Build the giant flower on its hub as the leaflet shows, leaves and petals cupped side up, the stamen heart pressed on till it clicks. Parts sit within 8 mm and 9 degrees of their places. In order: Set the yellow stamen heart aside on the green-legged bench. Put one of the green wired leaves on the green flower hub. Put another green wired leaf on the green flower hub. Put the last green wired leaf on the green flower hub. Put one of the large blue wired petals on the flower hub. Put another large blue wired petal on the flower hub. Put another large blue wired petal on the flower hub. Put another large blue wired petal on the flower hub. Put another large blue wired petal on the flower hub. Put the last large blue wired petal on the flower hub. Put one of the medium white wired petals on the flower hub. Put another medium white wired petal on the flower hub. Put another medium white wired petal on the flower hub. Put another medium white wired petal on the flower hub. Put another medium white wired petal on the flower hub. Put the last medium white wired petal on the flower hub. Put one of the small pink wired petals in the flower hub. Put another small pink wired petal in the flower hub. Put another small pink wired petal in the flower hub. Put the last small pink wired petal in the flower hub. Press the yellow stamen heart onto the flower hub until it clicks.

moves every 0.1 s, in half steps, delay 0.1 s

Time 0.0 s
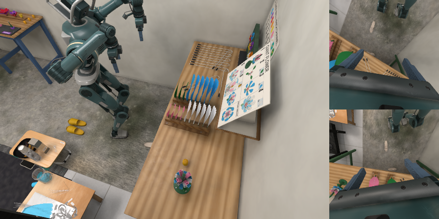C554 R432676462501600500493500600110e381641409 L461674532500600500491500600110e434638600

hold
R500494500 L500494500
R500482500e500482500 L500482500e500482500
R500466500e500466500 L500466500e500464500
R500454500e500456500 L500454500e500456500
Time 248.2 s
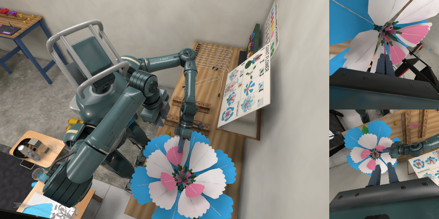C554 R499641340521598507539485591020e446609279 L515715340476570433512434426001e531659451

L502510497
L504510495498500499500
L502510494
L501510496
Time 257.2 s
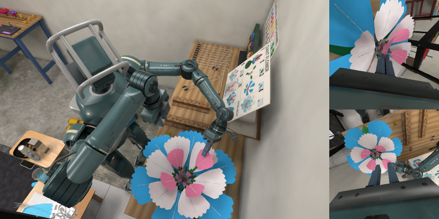C554 R499641340521598507539485591020e446609278 L543708333460571443445431453001e532661432

L500504500502500501500
L498506499
L497508498
L495508496
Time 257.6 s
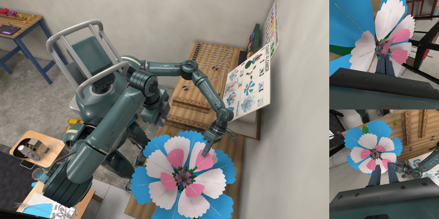C554 R499641340521598507539485591020e446609278 L543710333459571443445431453001e532662431

L495508496
L494510498
L494510498
L494508498
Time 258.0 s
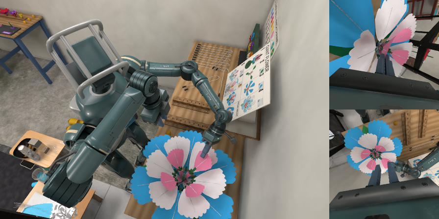C554 R499641340521598507539485591020e446609278 L542712332459571443445431453001e532663431

L494508498
L495508496
L495508496
L495510496
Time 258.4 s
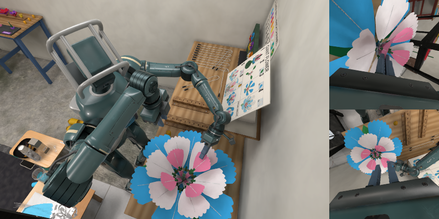C554 R499641340521598507539485591020e446609278 L541713331459571443445431453001e532663431

L496510499
L496508499
L497510498499500502500
L497510498
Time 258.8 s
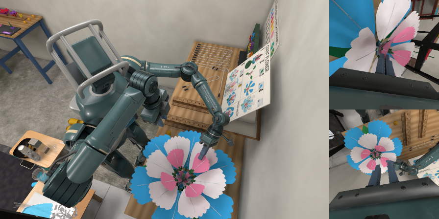C554 R499641340521598507539485591020e446609278 L540715331459571443446431453001e532665431

L497510498
L496510499
L494510498500500500500
L497506498
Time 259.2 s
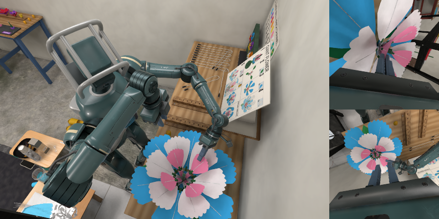C554 R499641340521598507539485591020e446609278 L539717331458570443446430453002e532666431

L498504499
hold
hold
L500500500
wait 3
L500500500500500500516
hold
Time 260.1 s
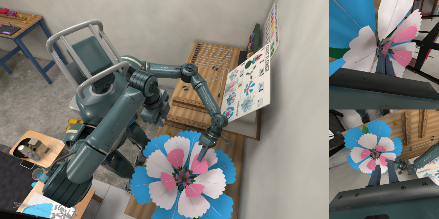C554 R499641340521598507539485591020e446609278 L539717331458570443446430453002e532666431

hold
hold
L502498501
L507492508
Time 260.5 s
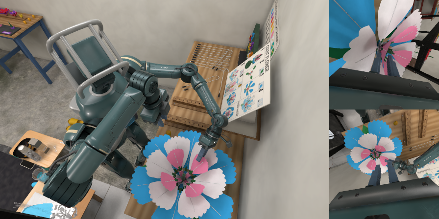C554 R499641340521598507539485591020e446609278 L539718331458570443446430453018e532666431

L511482516
L515472524
L514470531500504500500
L502476537499508494500
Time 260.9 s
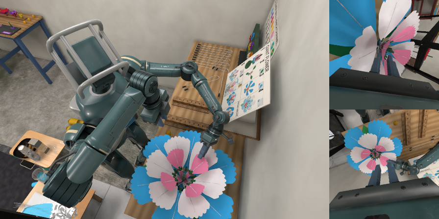C554 R499641340521598507539485591020e446609279 L541713335458570443446430453018e532664434

L486484547497514488538
L468492564497524480500
L455502581498532473500
L448516601497540468500
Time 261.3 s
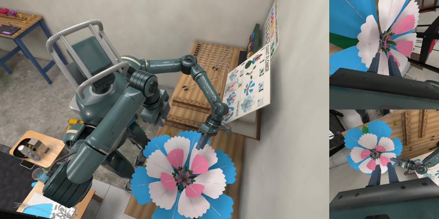C554 R499641340521598507539485591020e446609278 L537710347459574447432437463033e531660448

L446532613497544465500
L452544612497544465500
L454556609496544466500e467502586
L455572601497544468500e465512579
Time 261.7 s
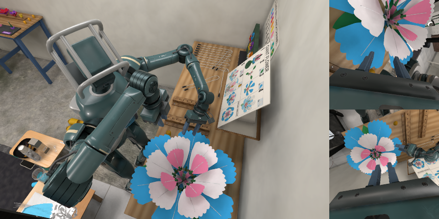C554 R499641340521598507539485591020e446609278 L526718371465583457410457491056e525660469

L454582593498544470500e465526569
L452590582496546472500e468528558
L453594575494546472500
L452600566491546475500
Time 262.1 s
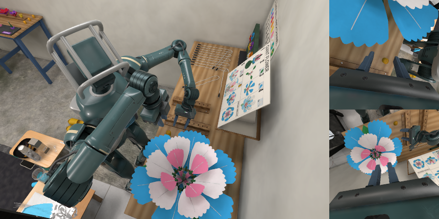C554 R499640340521598507539485591020e446609279 L516736391472589464405480525056e517666483

L455598556489542479500
L461588538491534483500
L470570522494524488500
L481548508498512493500
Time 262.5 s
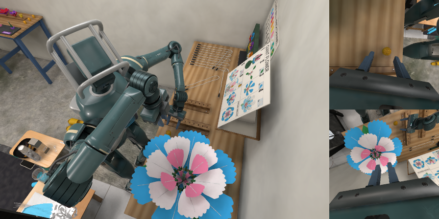C554 R499641340521598507539485591020e446609279 L506756401475590465415497552056e512674488

L491528498500504497500e509506489
L497512498
R500500500 L501502498500500500500
hold
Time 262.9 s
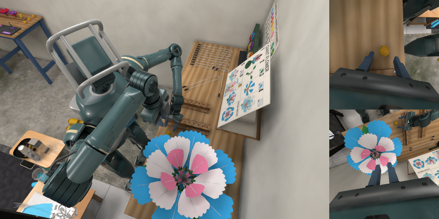C554 R499641340521598507539485591020e446609278 L504761401475590465417499555056e513675487

hold
L498508496
L496516492
L493526490
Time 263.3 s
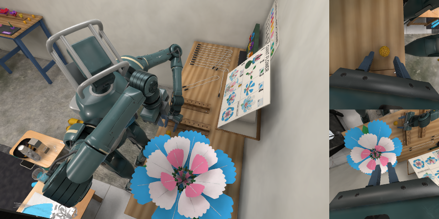C554 R499641340521598507539485591020e446609279 L504763401475590465417499555056e514676486

L491534485
L491534485
L493528490
L495520494
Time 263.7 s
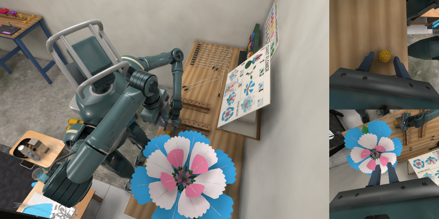C554 R499640340521598507539485591020e446609279 L502770398475590465417499555056e516680481

L496514495
hold
hold
hold
L500500500500500500460
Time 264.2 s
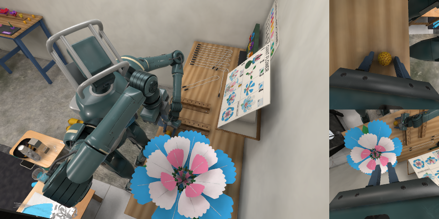C554 R499640340521598507539485591020e446609279 L501772397475590465417499555056e517682480

L500500500500500500460
L500500500500500500460
L500500500500500500460
L500500500500500500465
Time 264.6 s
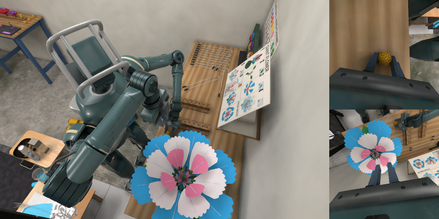C554 R499641340521598507539485591020e446609279 L501772397475590465417499555033e517682480

hold
L500492500
L500480500
L501458498
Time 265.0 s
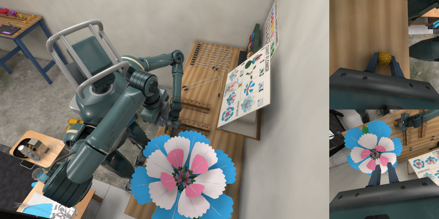C554 R499641340521598507539485591020e446609279 L501770397475590465417499555033e517681481

L502430494500498500500
L505406484502496501500e502454514
L510386470500492503500e507450500
L514380455500488503500e515448487
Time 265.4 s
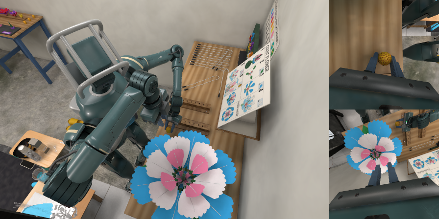C554 R499641340521598507539485591020e446609279 L503750394476590464415498552033e517672483

L519380446500486503500e522446474
L524382440499486502500
L524386435498484499500
L528396428498484499500
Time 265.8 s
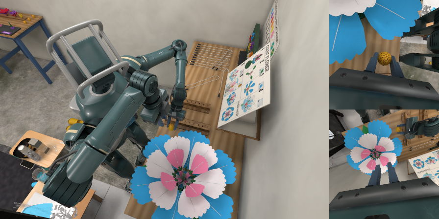C554 R499640340521598507539485591020e446609279 L508724381480590462409498542033e522660476

L528408418498484499500
L528426405496482499500e528454421
L527448392496482499500
L525472383497482500500
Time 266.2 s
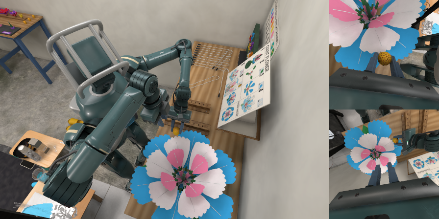C554 R499641340521598507539486591020e446609279 L514708360486590459405499530033e528651458

L522492373499482502500
L519510371500482500500
L518526372501480498500
L516540384501480498500
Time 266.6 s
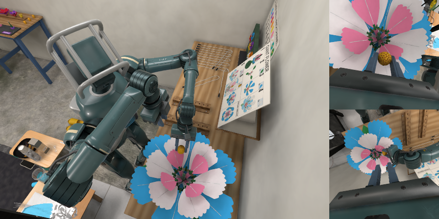C554 R499640340521598507539486591020e446609279 L518709332491590458401498516033e531651430

L513548404501484498500
L510544435500488497500e487518432
L505538464e491512463
L504524485498496499500
